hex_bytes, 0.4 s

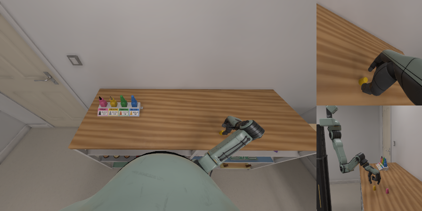R 472 687 352, -1 100 0, 42 1 91, 30, tips 19 22 149, 20 90 150, 8 52 90, -13 49 79. Base. Head 5 50. Camera 758, 0 77 64, 100 0 0

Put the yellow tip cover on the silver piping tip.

7B28038407FF7FC80EBDA800800800800800800800800800800800800800800800800800
